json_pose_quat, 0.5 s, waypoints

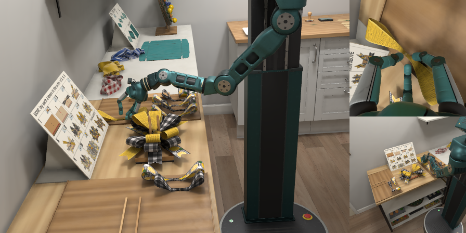R -54 -653 895, 3 -54 -84, -4 84 -54, 23, tips 0 -20 153, 17 10 152, -17 10 152. Base. Camera 1574 -379 1633, -90 -3 -42, 0 100 -7
{"arm": {"position": [-0.054, -0.653, 0.895], "rotation": [0.007, -0.021, 0.959, -0.283], "gripper": 0.023, "thumb": [0.000, -0.020, 0.153], "index": [0.017, 0.010, 0.152], "middle": [-0.017, 0.010, 0.152]}, "base": [0.000, 0.000, 0.000]}

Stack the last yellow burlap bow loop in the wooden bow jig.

{"arm": {"position": [-0.055, -0.652, 0.889], "gripper": 0.006, "thumb": [0.000, -0.010, 0.153], "index": [0.010, 0.006, 0.153], "middle": [-0.011, 0.006, 0.152]}}
